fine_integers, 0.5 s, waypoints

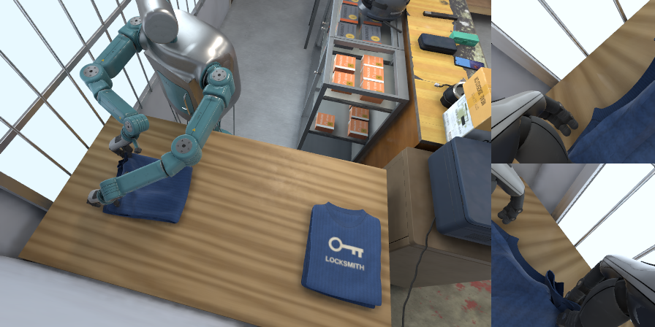R 499 44 80, 0 0 -100, 68 -73 0, 1, tips 15 34 124, 21 49 125, 1 51 124. L 684 139 33, 3 1 -100, -56 83 -1, 57, tips 15 -11 125, 21 -83 125, 4 -83 126. Base. Camera 633 774 1045, -40 -28 -87, -64 77 4
49895,4436,8000,-29238,-11474,-1,68,1540,3450,12415,2132,4929,12534,143,5106,12446,68350,13868,3327,-9088,29741,61,5714,1544,-1082,12475,2114,-8261,12521,418,-8331,12557,0,0,0

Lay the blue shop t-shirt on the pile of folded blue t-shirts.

49898,4424,8003,-29239,-11474,-2,0,2032,7451,10314,1741,2124,10931,509,3904,11758,69192,12720,4400,-9115,29876,813,5733,1551,-1109,12478,2120,-8285,12522,421,-8355,12498,-1,-17,-2
